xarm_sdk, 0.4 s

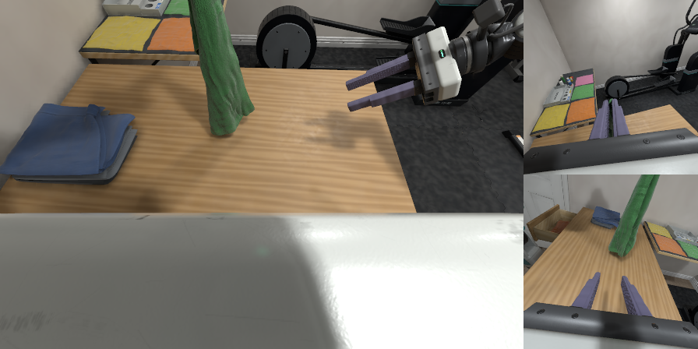R 501 -212 1007, 15 79 -59, 99 -8 14, 49. L 596 108 1322, 88 -15 -45, -17 -99 0, 8. Base. Head 0 63. Camera 133 0 1323, 45 0 -89, 0 -100 0
right.set_servo_cartesian([501.0, -211.9, 1006.6, 166.5, -52.7, 96.4])
right.set_gripper_position(329)
left.set_servo_cartesian([596.4, 108.0, 1322.1, 179.8, -63.5, -9.6])
left.set_gripper_position(55)
base.move(0.0, 0.0, 0.0)
head.move(0.0, 63.0)

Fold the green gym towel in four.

right.set_servo_cartesian([502.9, -214.2, 1007.2, 163.0, -53.7, 101.9])
left.set_servo_cartesian([583.7, 104.8, 1335.1, 179.9, -63.9, -9.7])
left.set_gripper_position(43)
head.move(0.0, 62.9)
